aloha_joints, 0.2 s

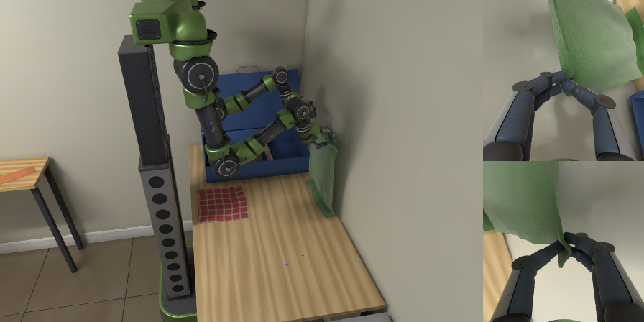R joints -12 6 119 -2 -105 5, 609 -126 1203, 86 9 -50, 50 5 86, 0, tips 0 -5 142, 12 6 145, -12 7 144. L joints -3 7 116 12 -104 -27, 610 105 1203, 72 -51 -47, -38 27 -88, 0, tips 0 6 142, 12 -6 144, -12 -8 145. Torso joints 842. Base. Camera 64 -1236 1963, 12 80 -59, 99 -16 -1
[-0.055, 0.129, 2.018, 0.206, -1.811, -0.479, 0.00, 0.000, 0.006, 0.142, 0.012, -0.006, 0.144, -0.012, -0.008, 0.145, -0.207, 0.097, 2.077, -0.037, -1.827, 0.086, 0.00, 0.000, -0.005, 0.142, 0.012, 0.006, 0.145, -0.012, 0.007, 0.144, 0.842, 0.000, 0.000, 0.000]

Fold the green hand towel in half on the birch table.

[-0.066, 0.069, 2.075, 0.194, -1.803, -0.448, 0.00, 0.000, -0.013, 0.132, 0.012, 0.008, 0.137, -0.012, 0.008, 0.137, -0.218, 0.043, 2.126, -0.041, -1.821, 0.094, 0.00, 0.000, 0.012, 0.132, 0.012, -0.008, 0.138, -0.012, -0.007, 0.137, 0.842, 0.000, 0.000, 0.000]
